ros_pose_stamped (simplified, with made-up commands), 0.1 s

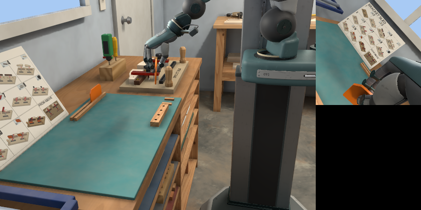R 202 -412 990, 1 -10 -99, 35 -93 10, 1, tips 16 36 124, 24 53 126, 7 52 126. Base. Camera 1174 -110 1284, -88 -27 -39, -28 96 -3
pose: {position: {x: 0.2023, y: -0.4121, z: 0.9898}, orientation: {x: 0.983, y: 0.176, z: -0.005, w: 0.051}}
gripper: {position: 0.0010}
thumb: {thumb_x: 0.0156, thumb_y: 0.0362, thumb_z: 0.1245}
index: {index_x: 0.0242, index_y: 0.0529, index_z: 0.1257}
middle: {middle_x: 0.0069, middle_y: 0.0516, middle_z: 0.1255}
base: {forward: 0.0000, left: 0.0000, turn_left: 0.000}

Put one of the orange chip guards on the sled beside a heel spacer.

pose: {position: {x: 0.2023, y: -0.4121, z: 0.9898}, orientation: {x: 0.983, y: 0.176, z: -0.005, w: 0.050}}
gripper: {position: 0.0000}
thumb: {thumb_x: 0.0163, thumb_y: 0.0431, thumb_z: 0.1226}
index: {index_x: 0.0235, index_y: 0.0502, index_z: 0.1248}
middle: {middle_x: 0.0063, middle_y: 0.0470, middle_z: 0.1230}
base: {forward: -0.0559, left: 0.0000, turn_left: 0.004}
